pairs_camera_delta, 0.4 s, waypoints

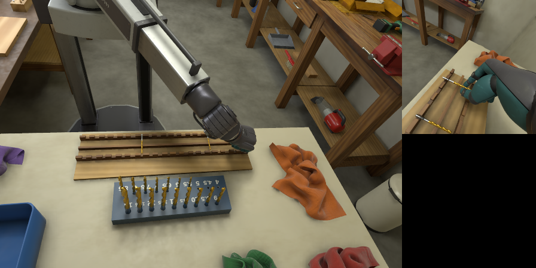R 116 28 817, -19 39 90, 98 -3 22, 0, tips 20 38 122, 21 54 121, 6 29 74, -9 26 81, -17 28 71. Base. Camera 1468, 15 -64 -75

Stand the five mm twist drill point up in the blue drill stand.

position x=+0 y=-3 z=-2 rotation rx=-1.0 ry=-0.1 rz=+0.6 thumb thumb_x=+1 thumb_y=+3 thumb_z=-1 index index_x=+0 index_y=-3 index_z=+0 ring ring_x=+0 ring_y=+0 ring_z=+0 little little_x=+0 little_y=+0 little_z=+0 | base forward=+0 left=+0 turn_left=+0.0
